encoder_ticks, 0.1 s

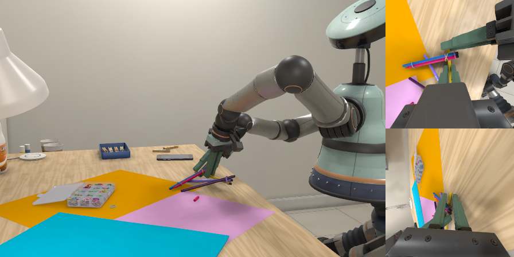R joints 65 -16 -70 70 -135 54 103, 461 297 29, 34 71 -62, -22 -57 -79, 16. L joints -12 120 2 125 103 -43 15, 408 323 34, 36 -15 -92, -38 -93 0, 7. Torso joints 131. Camera -229 1531 417, 49 -85 -17, -87 -50 0
2792,1865,1248,2843,507,2663,3222,16,1917,3414,2068,3467,3222,1560,2223,7,131

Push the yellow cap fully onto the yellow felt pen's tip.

2792,1870,1262,2829,565,2653,3169,11,1917,3414,2068,3467,3222,1560,2224,0,131
